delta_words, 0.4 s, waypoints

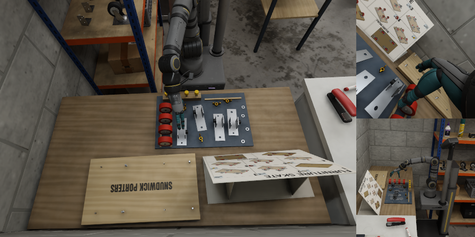R -31 745 372, 4 99 -14, 11 -15 -98, 81, tips 13 -11 103, 18 89 104, 3 89 105. Base. Camera 890, -5 90 44, 100 5 0

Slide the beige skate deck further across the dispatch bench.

R left 124 down 45 away 43 tipaway 8 cw 6 tipright 13t500500500i500500500m500500500 B500500500
